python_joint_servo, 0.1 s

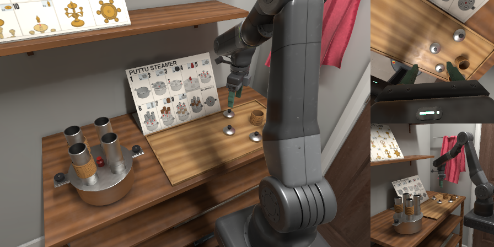R joints 8 34 85 0 61 -46, 535 -132 198, 0 0 -100, 62 -79 0, 73. Torso joints 494. Base. Camera -124 322 703, 73 -27 -63, -35 -94 -1
arm.servo_j([0.139, 0.588, 1.488, 0.001, 1.065, -0.806])
arm.gripper.move(0.073)
torso.move(0.494)
base.move(0.000, 0.000, 0.000)

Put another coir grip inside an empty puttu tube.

arm.servo_j([0.230, 0.657, 1.427, 0.001, 1.051, -0.881])
